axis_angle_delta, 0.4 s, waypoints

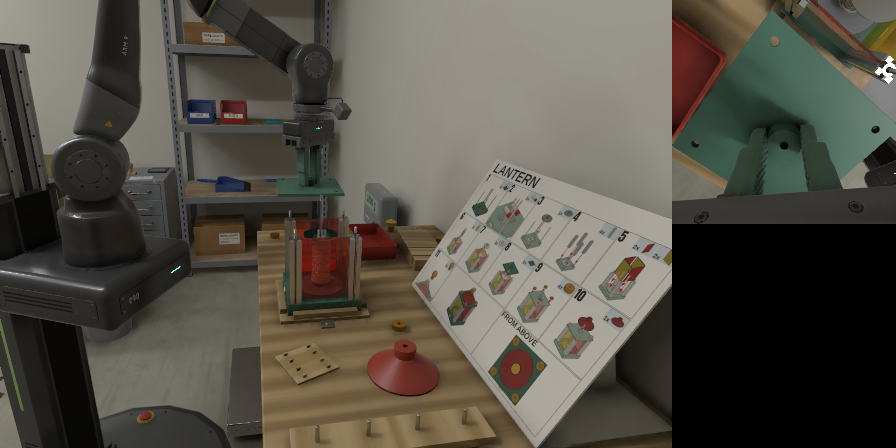R 426 181 204, 0 1 -100, -38 -92 0, 25. Base. Camera 688 -660 406, -22 92 -32, 97 24 3

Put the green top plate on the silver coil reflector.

position: 6.5 -12.8 6.1; rotation: 0.21 0.73 0.65 3.1; gripper: 1.6
base: 0.0 0.0 0.0
